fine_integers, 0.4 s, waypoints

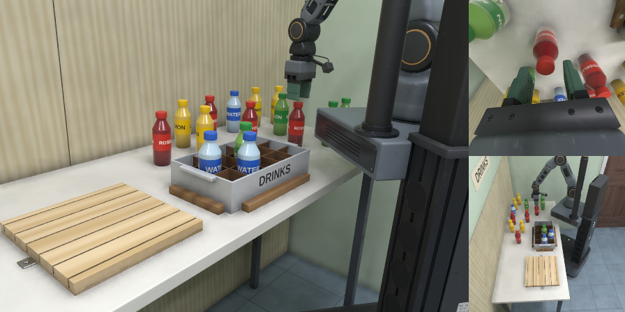R 371 173 167, 0 0 -100, -61 79 0, 48. Base. Camera -778 630 388, 92 -21 -33, -21 -98 4
37077,17339,16744,10058,-29747,-46,4796,0,0,0

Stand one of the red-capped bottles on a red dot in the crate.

37236,17226,16273,10068,-29798,25,4796,19,0,5
